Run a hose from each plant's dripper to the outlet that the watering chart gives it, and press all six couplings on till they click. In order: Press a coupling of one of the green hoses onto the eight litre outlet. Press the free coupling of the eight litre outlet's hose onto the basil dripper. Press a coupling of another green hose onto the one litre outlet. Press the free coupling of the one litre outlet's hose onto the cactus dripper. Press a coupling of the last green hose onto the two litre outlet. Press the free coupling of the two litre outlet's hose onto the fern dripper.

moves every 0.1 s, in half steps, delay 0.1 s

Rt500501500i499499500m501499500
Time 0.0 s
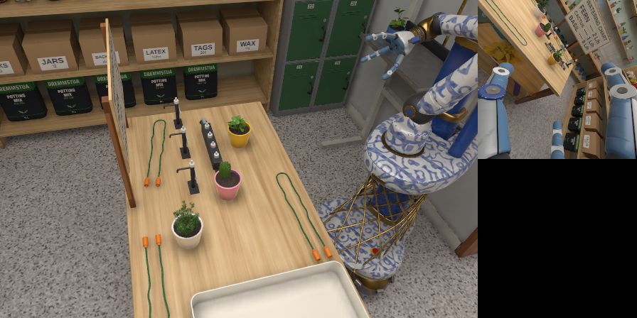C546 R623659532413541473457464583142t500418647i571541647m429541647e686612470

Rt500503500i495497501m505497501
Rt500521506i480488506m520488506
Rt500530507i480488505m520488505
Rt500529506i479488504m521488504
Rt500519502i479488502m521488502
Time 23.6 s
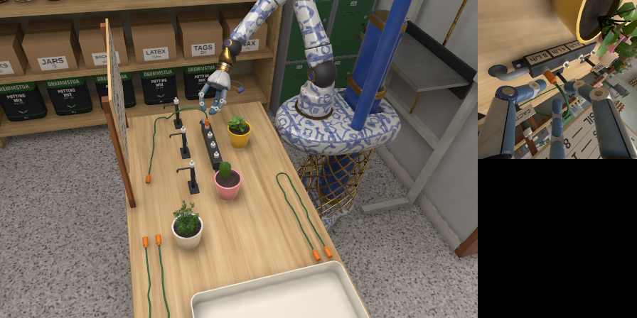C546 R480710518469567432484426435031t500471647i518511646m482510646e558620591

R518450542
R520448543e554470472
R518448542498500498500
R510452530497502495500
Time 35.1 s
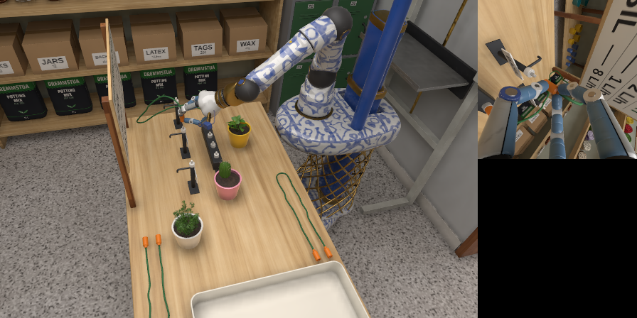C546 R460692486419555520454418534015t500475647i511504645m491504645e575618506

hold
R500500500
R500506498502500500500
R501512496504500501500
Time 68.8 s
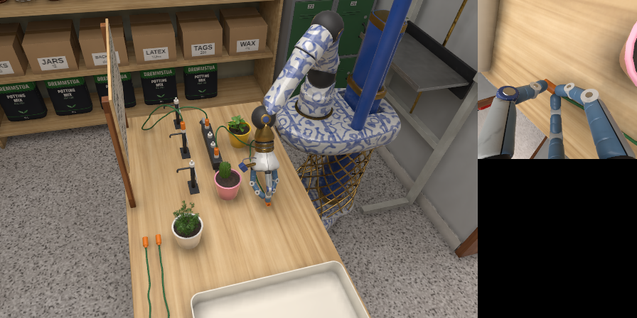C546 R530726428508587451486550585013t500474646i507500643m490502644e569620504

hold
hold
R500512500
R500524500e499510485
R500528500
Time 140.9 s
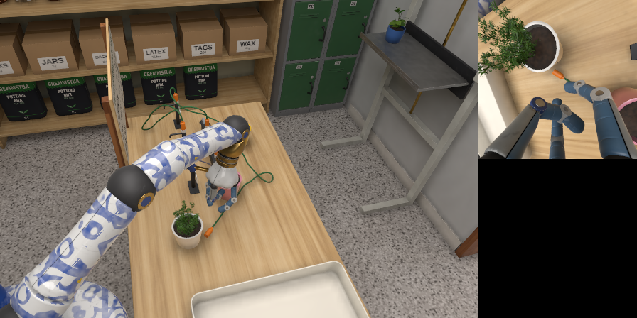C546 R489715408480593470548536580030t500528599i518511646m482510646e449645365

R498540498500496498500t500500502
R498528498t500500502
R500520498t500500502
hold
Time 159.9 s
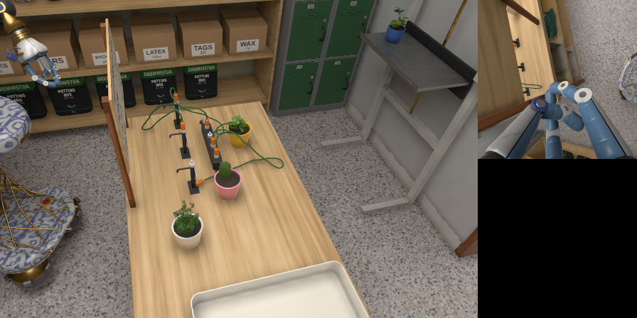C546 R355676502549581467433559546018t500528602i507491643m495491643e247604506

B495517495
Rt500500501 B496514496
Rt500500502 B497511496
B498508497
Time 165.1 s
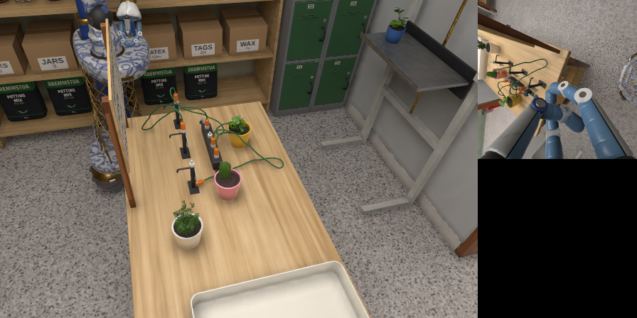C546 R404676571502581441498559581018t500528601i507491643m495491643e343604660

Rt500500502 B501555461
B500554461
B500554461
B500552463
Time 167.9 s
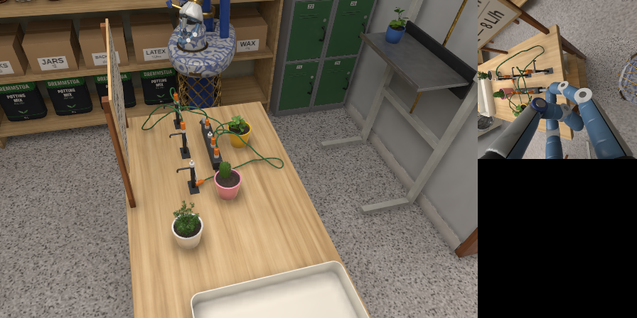C546 R453676578471581449540559570018t500528602i507491643m495491643e447604686

B500505497
Rt500500501
B500502499
Rt500500502 B500503498
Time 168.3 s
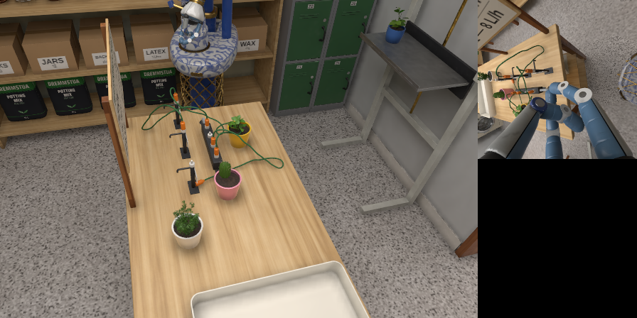C546 R454676578471581449541559570018t500528601i507491643m495491643e450604686

Rt500500501 B500505496
B500508494
Rt500500499 B499511491
Rt500500498 B499514489
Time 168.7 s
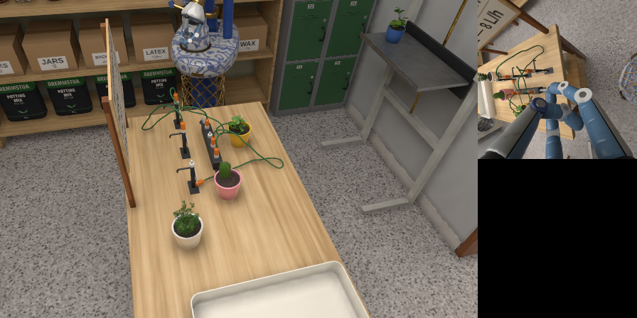C546 R454676578470581450542559569018t500528603i507491643m495491643e452604686

B499517488
B500520486
B500523483
Rt500500501 B500526481
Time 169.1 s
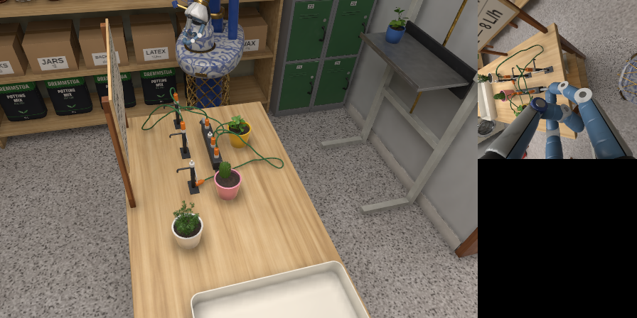C546 R457676578468581451544559568018t500528601i507491643m495491643e458604686

Rt500500502 B499527480
B499530478
B500533476
B500535474
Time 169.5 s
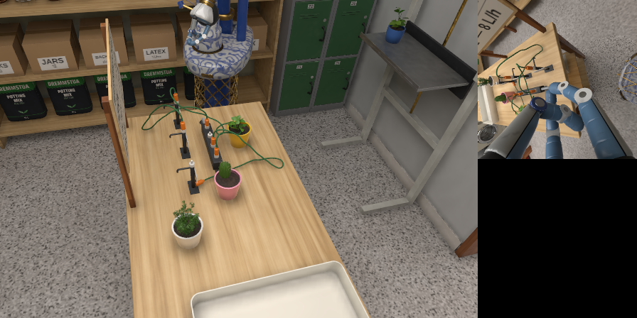C546 R462676577465581453548559565018t500528602i507491643m495491643e470604684

Rt500500499 B500537473
Rt500500498 B499540471
B499542469
B500544468
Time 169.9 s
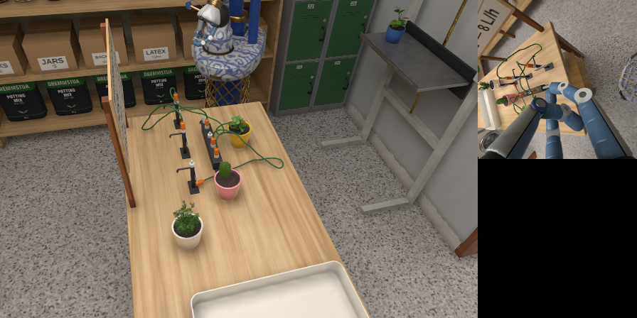C546 R469676575462581455553559561018t500528602i507491643m495491643e485604682

B500546466
Rt500500501 B500548465
Rt500500502 B500549464
B500551463
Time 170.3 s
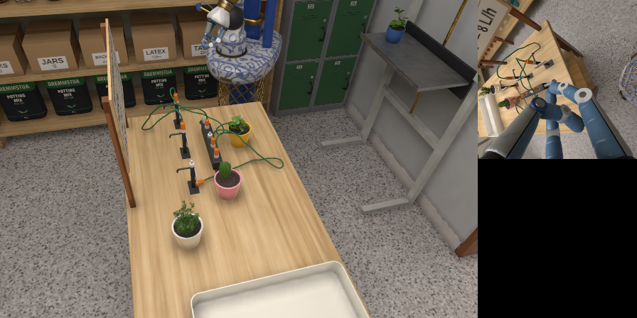C546 R476676572458581459559559556018t500528601i507491643m495491643e502604677

B500552462
B500552462
Rt500500499 B500553461
Rt500500498 B500556459
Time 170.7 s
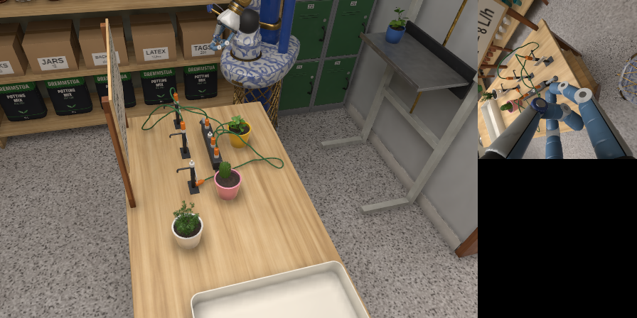C546 R485676568454581464565559549018t500528603i507491643m495491643e522604669

B500557459
B500557458
B500557457
Rt500500501 B500557458
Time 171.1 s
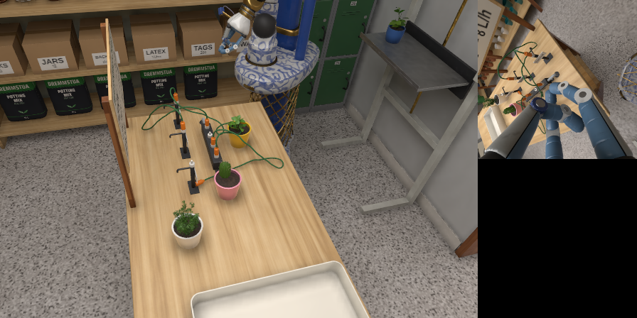C546 R493676563450581470570559541018t500528601i507491643m495491643e542604659

Rt500500502 B500557459
B500559457
B500558458
B500558458
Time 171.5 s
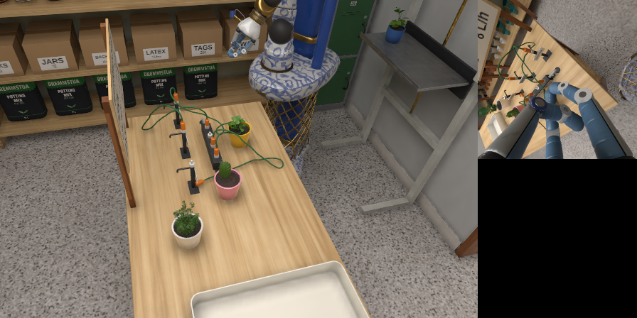C546 R501676556446581476574559532018t500528602i507491643m495491643e562604645

Rt500500499 B500557458
Rt500500498 B500556458
B500555459
B500556460
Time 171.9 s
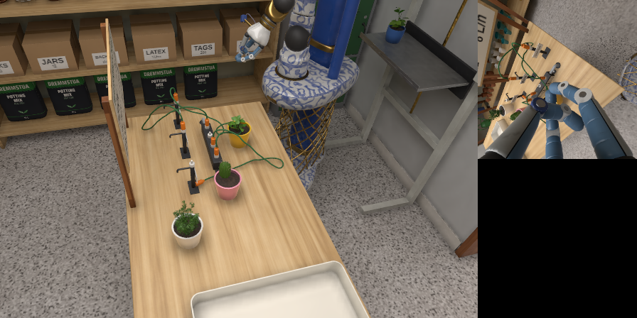C546 R509676548444581483578559523018t500528602i507491643m495491643e579604630

B500554461
Rt500500501 B500553461
Rt500500502 B500552461
B500551463
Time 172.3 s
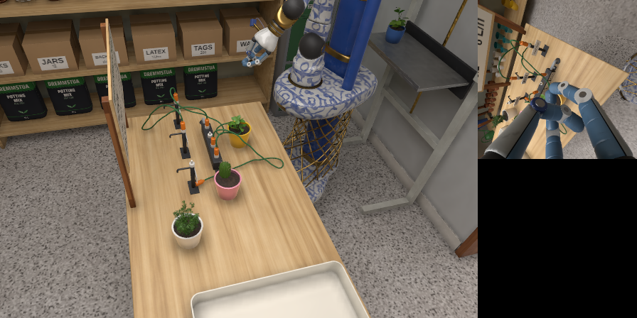C546 R514676541442581490580559513018t500528601i507491643m495491643e594604613

B500549464
B500547465
Rt500500499 B500546466
Rt500500498 B500545468
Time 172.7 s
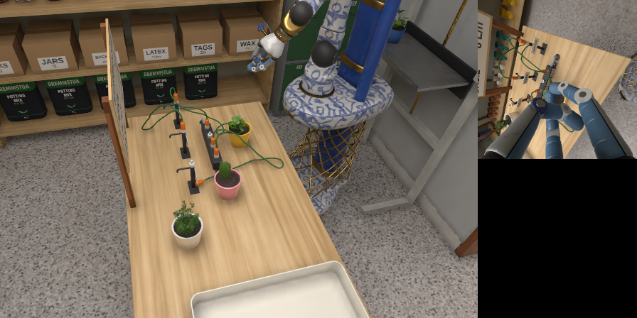C546 R519676533441581496581559505018t500528603i507491643m495491643e606604596

B500543469
B500541470
B499537473
Rt500500501 B499535474
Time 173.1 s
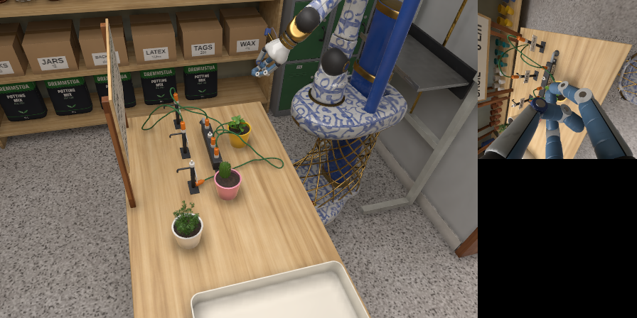C546 R522676525441581502581559497018t500528601i507491643m495491643e614604581

Rt500500502 B499533476
B500531477
B500529479
B500526481
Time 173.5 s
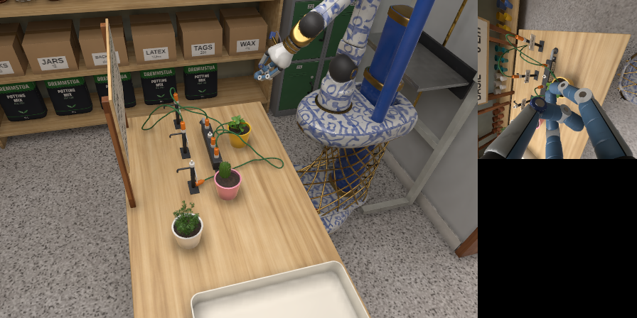C546 R524676520442581506581559492018t500528602i507491643m495491643e620604568

Rt500500499 B499523483
Rt500500498 B499520485
B500517488
B500515489
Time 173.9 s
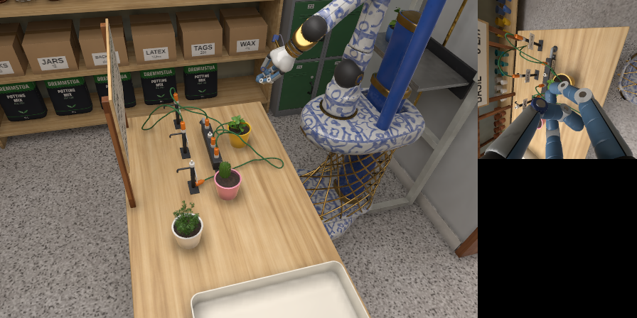C546 R525676516442581509580559487018t500528602i507491643m495491643e624604559

B500512491
Rt500500501 B499509493
Rt500500502 B500507496
B500504498
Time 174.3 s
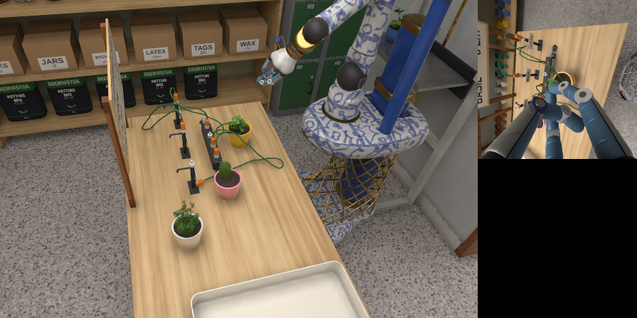C546 R526676514442581510580559485018t500528601i507491643m495491643e625604554

hold
hold
Rt500500499
Rt500500498
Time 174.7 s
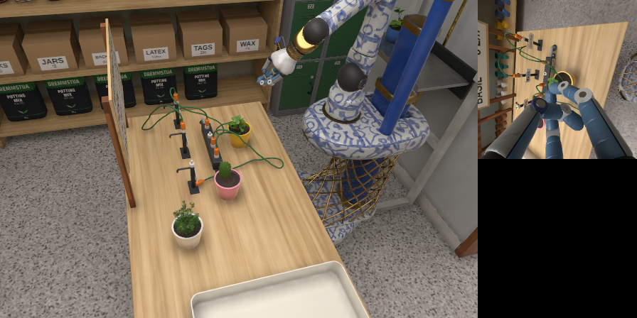C546 R526676513442581510580559485018t500528603i507491643m495491643e626604553

hold
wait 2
Rt500496509i504515503m496515502
Rt500485526i503515501m497514501
Rt500482529i504513501m496513501
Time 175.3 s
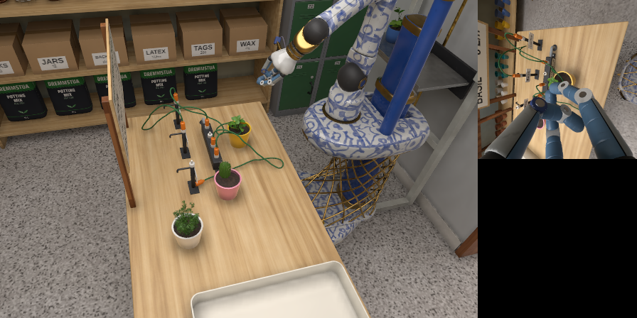C546 R526676513442581510580559485015t500528602i507493644m494493644e626604553

Rt500483520i508509501m491509501
Rt500482513i509507502m490507502
Rt500482511
Rt500482509m495503501
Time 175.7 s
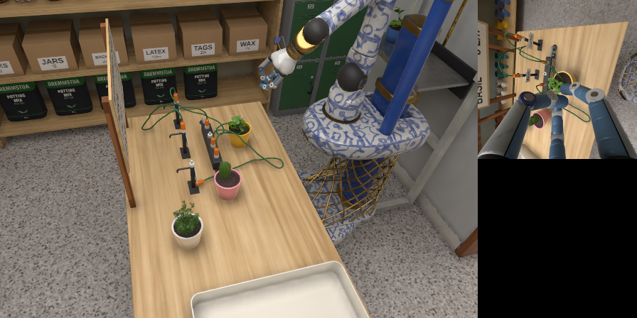C546 R526676513442581510580559485010t500507631i514508646m487508645e626604553

Rt500488502
Rt500488501i501500500
Rt500488501
Rt500483507
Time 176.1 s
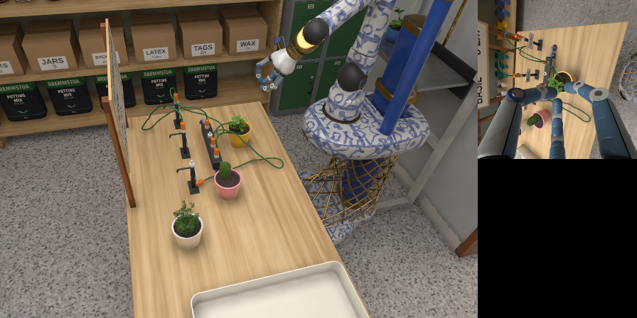C546 R526676513442581510580559485019t500490639i518511647m482510646e626604553

Rt500487507
R500500498
R503500486t500497502
R503502472t500499501
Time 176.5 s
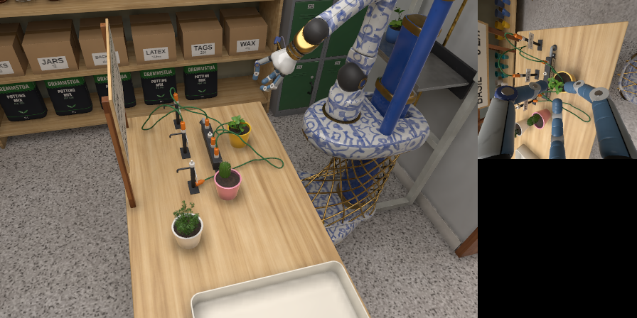C546 R526676513442581510580559485030t500473646i518510647m482511646e626604553

R502510458
R500522449502502502500
R493538440501502504500
R486554432501502504500
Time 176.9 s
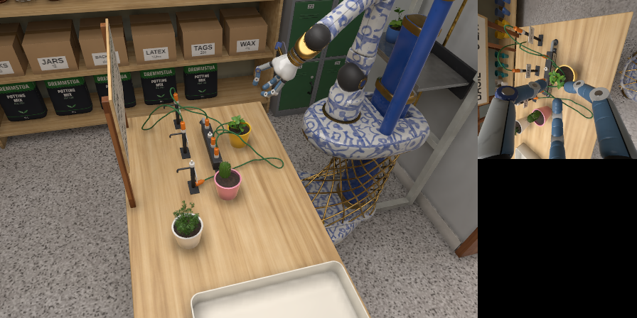C546 R526678505442581511579559485031t500472647i518510647m482511646e621604549

R482566425501504506500
R480574421501506506500
R481576419500506508500
R479576419500504508500
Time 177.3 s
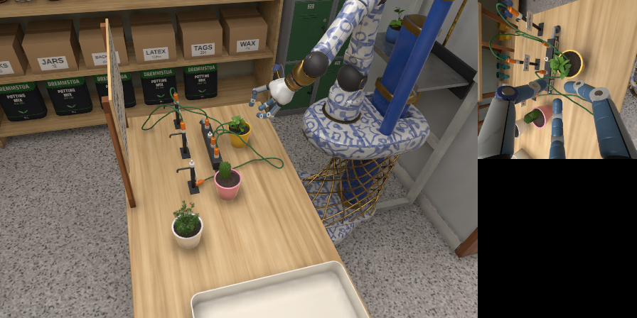C546 R523691490440578515576562483031t500472647i518510647m482511646e607604537

R478574421500504508500
R480572425500504508500
R481570431500504508500
R483562442500502508500
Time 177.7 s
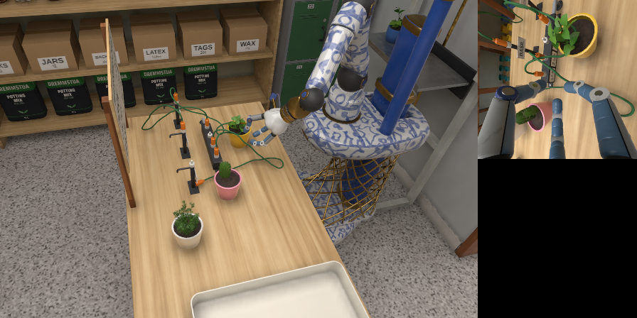C546 R519707473436575518572566481031t500472647i518510647m482511646e592612519

R482556456501502506500
R480552468
R479544482500500502500
R481534494
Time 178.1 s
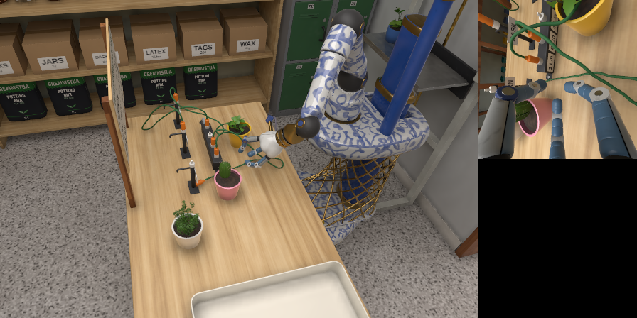C546 R515719463434572520569569480031t500472647i518510647m482511646e584621506

R485522501
R491514504
R495508505
hold
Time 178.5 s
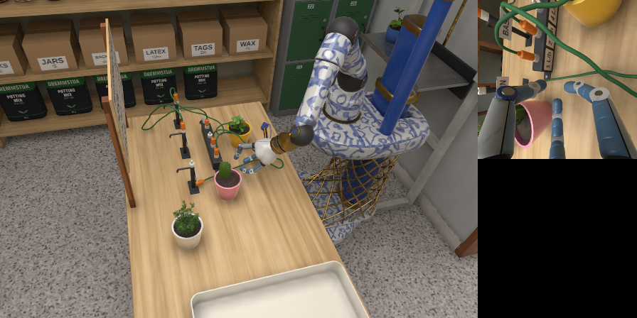C546 R512725463434572520569569480031t500472647i518510647m482511646e581624503

hold
hold
R491502506
R481508513500498500500
R474514517500496500500
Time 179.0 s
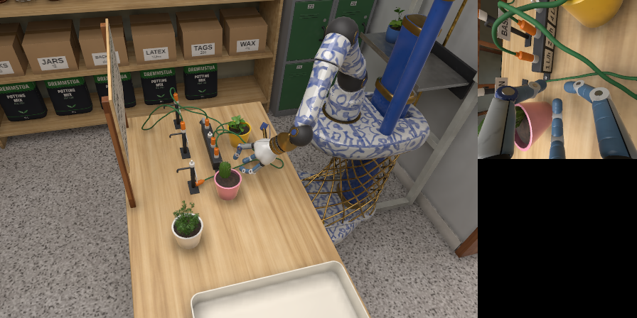C546 R511725463434572520569569480031t500472647i518510647m482511646e581624503

R474520517500494500500
R477524516
R483524513
R492524509
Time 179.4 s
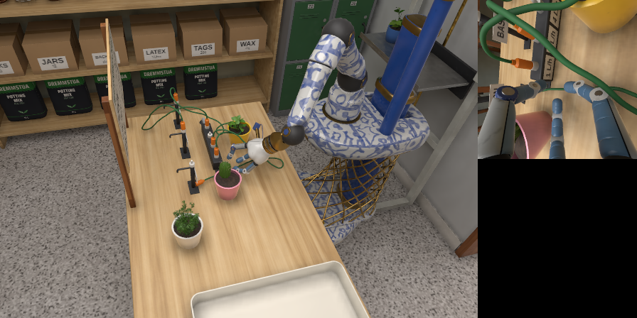C546 R505730467433572518570569482031t500472647i518510647m482511646e578626504

R497522504
R500516502
R500512500
hold
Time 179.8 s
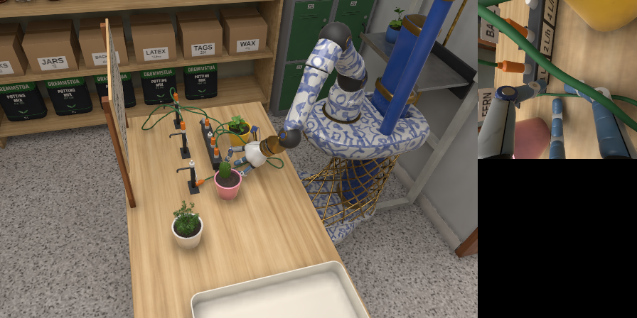C546 R504734468433572518570569482031t500472647i518510647m482510646e576628502

Rm500502501
Ri500504501m500504502
Ri500506502m499506503
Ri499507502m501507502
R500506502i499507502m499508502
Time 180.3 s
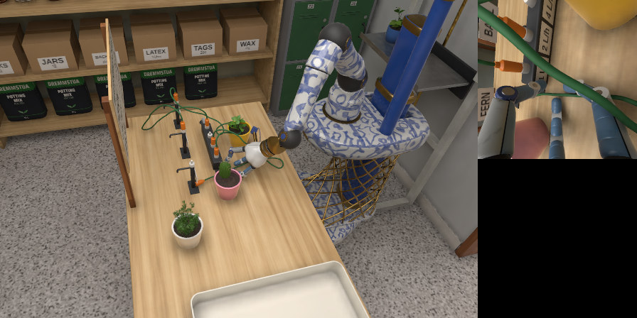C546 R504734468433572518570570482029t500472647i518509646m483509646e576628502

R500508502500500500500i499507501m498509501
Ri500508501m497509501
Ri501508501
Rm498509501
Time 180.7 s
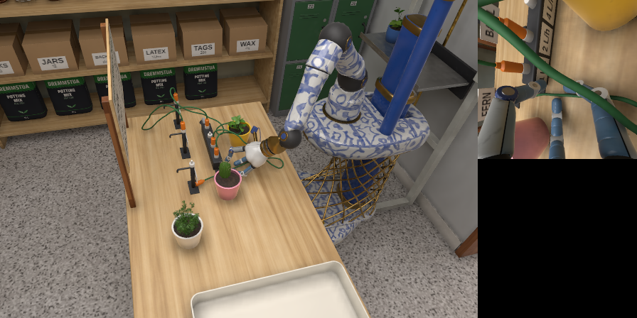C546 R504734468432572518569570482030t500472647i517510646m482510646e576628502

hold
Ri496498501m504499501
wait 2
Ri499501501m501501501
Ri501502501m499502501
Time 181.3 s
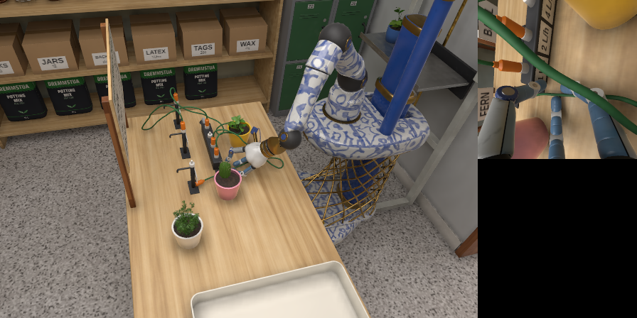C546 R504735468433572518569570482024t500472647i514506647m485506646e576628502

Ri502502502m498502502
Ri503501502
hold
R498504502
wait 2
Ri501501501m499502501
R498502502i499500501m501501501
Rm502500501
Ri498500501
Ri499500500
hold
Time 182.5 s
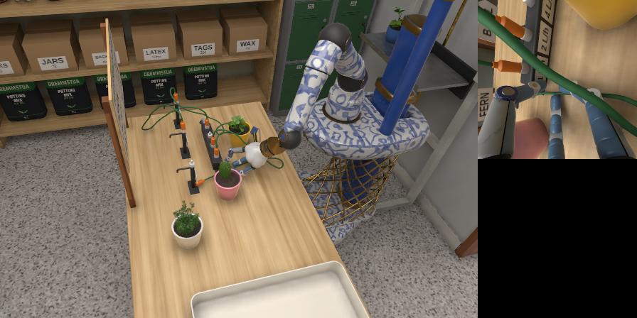C546 R504735468433572518569570482021t500472647i513504648m487504647e576628502

Ri491499496m509498497
Ri483496491m518494490
hold
Ri488496493
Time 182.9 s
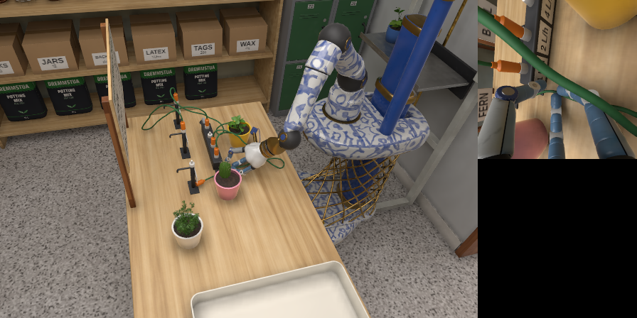C546 R504735468433572518570570482013t500472647i507503645m492501645e576628502

Rm513497492
hold
hold
hold
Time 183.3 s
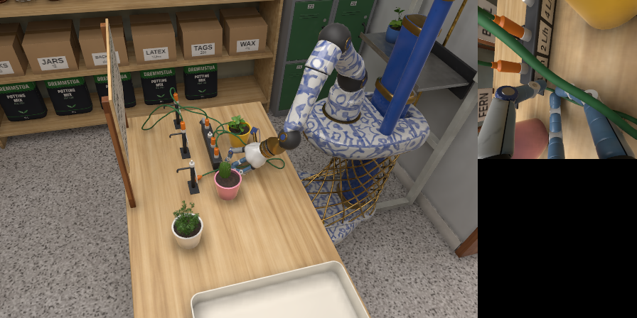C546 R504735468433572518570570482012t500472647i507501644m492500644e576628502

hold
hold
hold
R500504500
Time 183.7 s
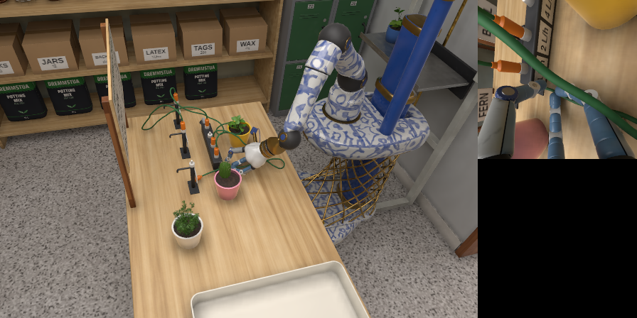C546 R504735468433572518569570482012t500472647i507501644m492500644e576628502

R500506500
R500508500
R502506500
R507504497
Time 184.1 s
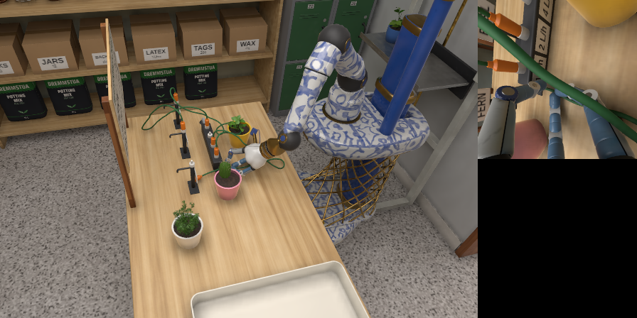C546 R504736468433572518569570482012t500472647i506500644m492499644e576629501

R514502492
R523500488
R528500483500498500500
R532500480
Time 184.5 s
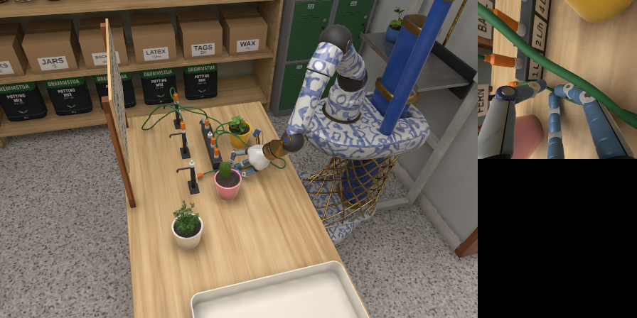C546 R507736466433572518569570482012t500472647i506499643m492498644e577629500

R535500478
R534500480
R530502483
R523502488
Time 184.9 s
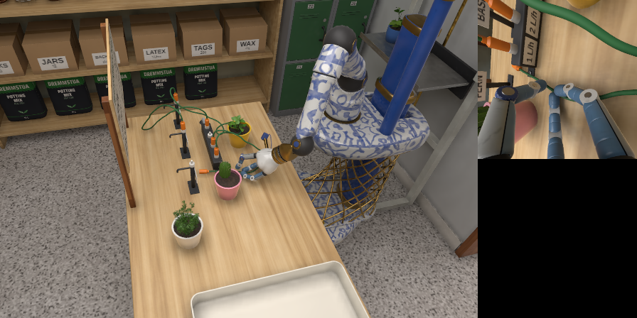C546 R514736462432572517570570483012t500472647i506499644m492498644e580629498

R518500489
hold
hold
hold
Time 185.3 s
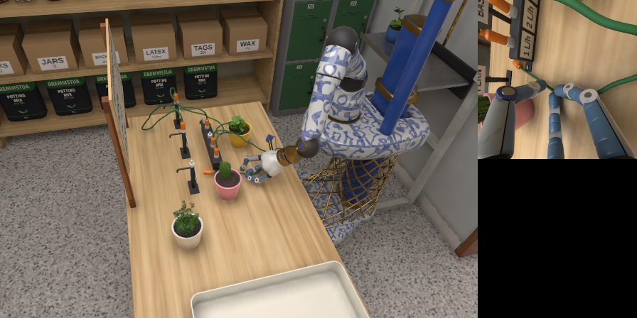C546 R517736460432572517570570483012t500472647i506499644m492498644e581629497

hold
hold
hold
R500502500
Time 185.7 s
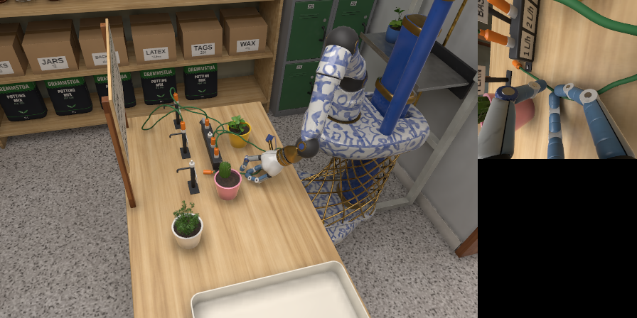C546 R517736460433572517570570483012t500472647i506499644m492498644e581629497

hold
R500500500500498500500
hold
R502502500
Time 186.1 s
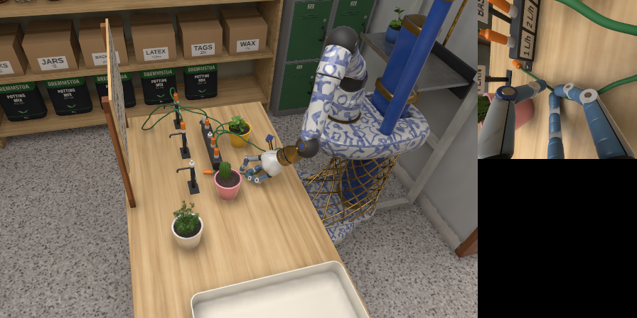C546 R517736460432572517570570483012t500472647i506499644m492498643e581629497

R509502498
R515502495
R524502490
R531502488
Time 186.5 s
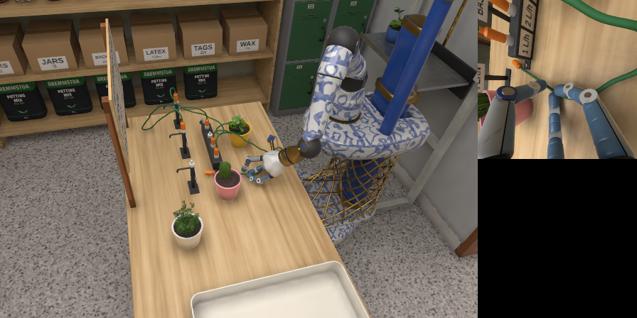C546 R519737459432572517570570483012t500472647i506499643m492498643e582629497

R537502487
R543502486
R548500483
R546502484500498500500
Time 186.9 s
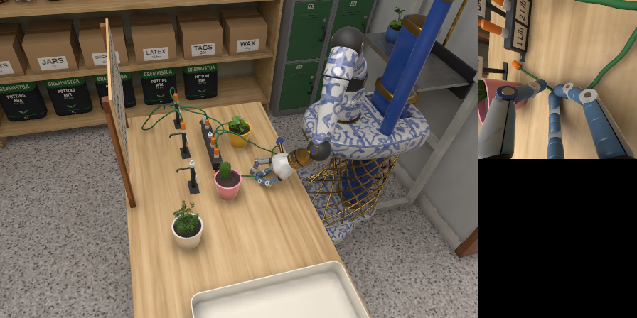C546 R527737457432572516570570483012t500472647i506499643m492498643e584628496

R535502488500490500500
R526502493500480498500
R523500494498470498500
R525500495498462498500
